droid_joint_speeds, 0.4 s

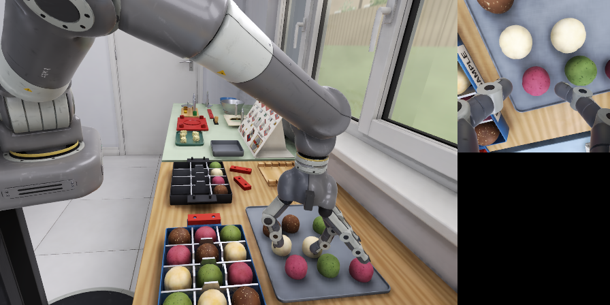R joints 77 58 63 101 -80 72 25, 530 -303 78, 1 0 -100, 81 -59 1, 54, tips 0 -40 176, 30 122 160, 0 37 178, -30 125 157. Torso joints 682. Base. Camera 182 -659 462, 40 84 -37, 91 -42 5

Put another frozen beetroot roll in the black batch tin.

[0.03, 0.01, 0.00, -0.04, 0.00, 0.02, 0.31, 0.65, 0.000, 0.000, 0.000, 0.000, 0.000, 0.000, 0.000, 0.000, 0.000, 0.000, 0.000, 0.000, -0.001, 0.000, 0.000, 0.000]
